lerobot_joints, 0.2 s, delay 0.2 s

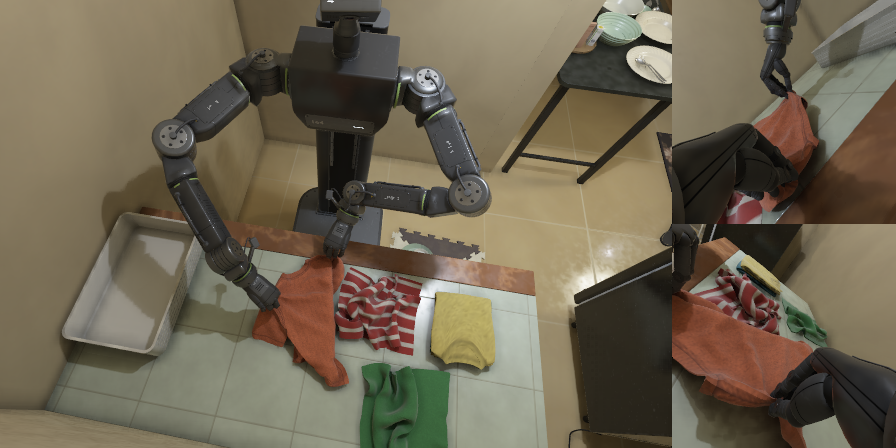R joints 90 36 -113 79 120 -31 -37, 600 -110 931, 3 6 -100, 48 88 7, 0, tips 13 31 105, 19 42 106, 3 42 105, -10 38 102, -24 40 92. L joints 81 31 -118 128 7 -72 108, 430 13 903, 22 -15 -96, -93 27 -26, 0, tips 12 -43 103, 18 -39 104, 3 -42 107, -11 -38 103, -24 -40 92. Torso joints 759. Base. Camera 857 76 1909, -46 -5 -89, -14 99 2
{"right_j1.pos": 90.2, "right_j2.pos": 36.2, "right_j3.pos": -112.5, "right_j4.pos": 78.8, "right_j5.pos": 120.2, "right_j6.pos": -31.3, "right_j7.pos": -37.4, "right_grip.pos": 0, "right_thumb_x.pos": 12.6, "right_thumb_y.pos": 30.7, "right_thumb_z.pos": 105.0, "right_index_x.pos": 18.6, "right_index_y.pos": 42.1, "right_index_z.pos": 105.5, "right_middle_x.pos": 2.9, "right_middle_y.pos": 42.0, "right_middle_z.pos": 105.0, "right_ring_x.pos": -10.2, "right_ring_y.pos": 38.0, "right_ring_z.pos": 102.4, "right_little_x.pos": -23.7, "right_little_y.pos": 40.1, "right_little_z.pos": 92.0, "left_j1.pos": 80.8, "left_j2.pos": 30.9, "left_j3.pos": -118.2, "left_j4.pos": 127.7, "left_j5.pos": 6.7, "left_j6.pos": -72.2, "left_j7.pos": 107.8, "left_grip.pos": 0, "left_thumb_x.pos": 11.6, "left_thumb_y.pos": -42.6, "left_thumb_z.pos": 103.0, "left_index_x.pos": 18.0, "left_index_y.pos": -39.0, "left_index_z.pos": 104.4, "left_middle_x.pos": 2.9, "left_middle_y.pos": -42.3, "left_middle_z.pos": 107.0, "left_ring_x.pos": -10.6, "left_ring_y.pos": -37.8, "left_ring_z.pos": 102.6, "left_little_x.pos": -23.6, "left_little_y.pos": -39.5, "left_little_z.pos": 92.0, "t1.pos": 758.8, "forward.pos": 0.0, "left.pos": 0.0, "turn_left.pos": 0.0}

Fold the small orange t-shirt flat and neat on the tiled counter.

{"right_j1.pos": 96.5, "right_j2.pos": 40.8, "right_j3.pos": -116.3, "right_j4.pos": 86.2, "right_j5.pos": 116.8, "right_j6.pos": -27.8, "right_j7.pos": -26.0, "right_grip.pos": 0, "right_thumb_x.pos": 19.6, "right_thumb_y.pos": 73.1, "right_thumb_z.pos": 77.2, "right_index_x.pos": 13.7, "right_index_y.pos": 15.8, "right_index_z.pos": 90.4, "right_middle_x.pos": 4.6, "right_middle_y.pos": 30.0, "right_middle_z.pos": 98.0, "right_ring_x.pos": -10.2, "right_ring_y.pos": 38.5, "right_ring_z.pos": 102.3, "right_little_x.pos": -23.6, "right_little_y.pos": 40.1, "right_little_z.pos": 92.0, "left_j1.pos": 85.7, "left_j2.pos": 31.9, "left_j3.pos": -114.7, "left_j4.pos": 130.8, "left_j5.pos": 14.3, "left_j6.pos": -74.5, "left_j7.pos": 107.8, "left_grip.pos": 0, "left_thumb_x.pos": 18.6, "left_thumb_y.pos": -77.7, "left_thumb_z.pos": 77.5, "left_index_x.pos": 14.9, "left_index_y.pos": -18.0, "left_index_z.pos": 91.5, "left_middle_x.pos": 4.5, "left_middle_y.pos": -26.4, "left_middle_z.pos": 97.6, "left_ring_x.pos": -10.6, "left_ring_y.pos": -37.7, "left_ring_z.pos": 102.6, "left_little_x.pos": -23.6, "left_little_y.pos": -39.5, "left_little_z.pos": 92.0, "t1.pos": 757.9, "forward.pos": -0.1, "left.pos": 0.0, "turn_left.pos": 0.0}
